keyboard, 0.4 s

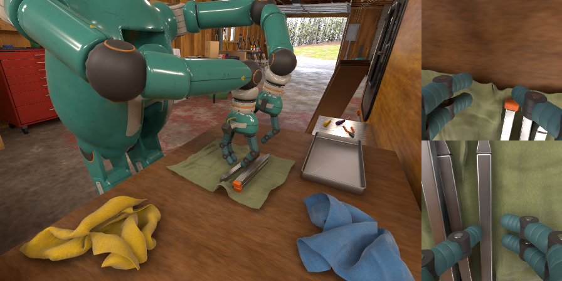R 87 311 561, 0 100 1, -82 -1 57, 18, tips 0 -18 146, 12 17 147, -12 18 147. L 158 283 680, -18 98 11, 81 21 -55, 40, tips 0 29 145, 12 -28 147, -12 -28 147. Base. Camera 1138, 1 41 91, 100 -3 0

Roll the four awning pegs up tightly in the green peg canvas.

R> a2 w2 thumb 0 -1 0 L> x1
